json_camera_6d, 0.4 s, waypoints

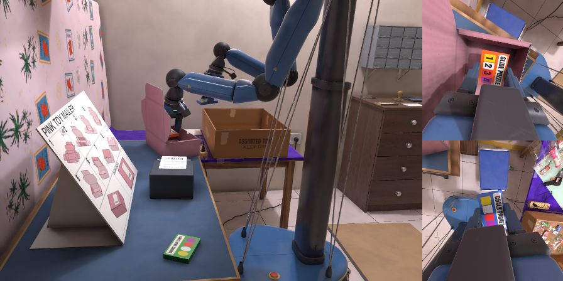R -17 -188 1617, -29 92 26, -44 -37 82, 49. L -164 -38 1399, -18 82 55, 88 -12 46, 54. Base. Camera 467, 3 -95 -30
{"right": {"position": [-0.017, -0.188, 1.617], "rotation": [-0.850, -0.118, -0.513, -0.442, -0.370, 0.817], "gripper": 0.049}, "left": {"position": [-0.164, -0.038, 1.399], "rotation": [-0.441, -0.566, 0.696, 0.880, -0.121, 0.459], "gripper": 0.054}, "base": [0.000, 0.000, 0.000]}

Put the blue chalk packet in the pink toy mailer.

{"right": {"position": [-0.017, -0.188, 1.617], "rotation": [-0.850, -0.118, -0.513, -0.442, -0.371, 0.817], "gripper": 0.040}, "left": {"position": [-0.165, 0.004, 1.411], "rotation": [-0.441, -0.568, 0.695, 0.880, -0.121, 0.459], "gripper": 0.069}, "base": [0.000, 0.000, 0.000]}
